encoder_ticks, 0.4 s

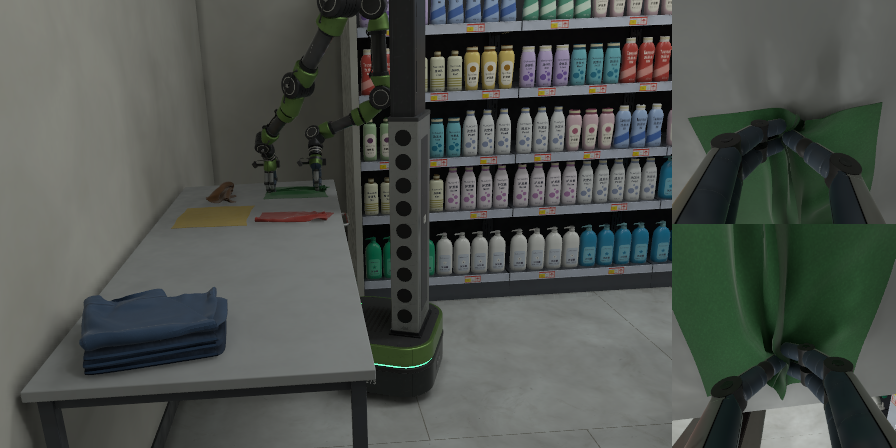R joints -9 -10 78 40 -79 69, 329 -111 818, 0 0 -100, 31 -95 0, 0, tips 0 -6 145, 12 5 146, -12 6 146. L joints -25 33 17 54 -42 82, 521 -49 817, 0 1 -100, 9 -100 -1, 0, tips 0 7 144, 12 -6 145, -12 -6 145. Torso joints 839. Base. Camera -608 2320 1452, 32 -90 -30, -95 -32 -4
1943,1930,2939,2505,1153,2836,0,0,-6,145,12,5,146,-12,6,146,1764,2426,2246,2664,1565,2976,0,0,7,144,12,-6,145,-12,-6,145,839,0,0,2048

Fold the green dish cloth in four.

1943,1921,2969,2502,1136,2850,0,0,22,127,12,-17,134,-12,-16,134,1758,2316,2475,2576,1560,3186,0,0,-17,129,12,13,135,-12,13,135,839,0,0,2048
